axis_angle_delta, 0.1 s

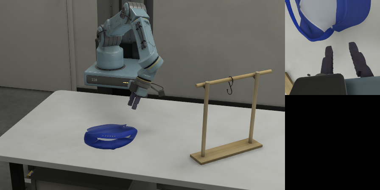R 661 297 125, 22 -30 -93, -79 -62 1, 31. Base. Camera 2259 730 829, -90 -22 -37, -24 97 0

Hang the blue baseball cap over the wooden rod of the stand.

position: 2.5 -2.9 -2.1; rotation: 0.67 0.02 -0.74 0.1
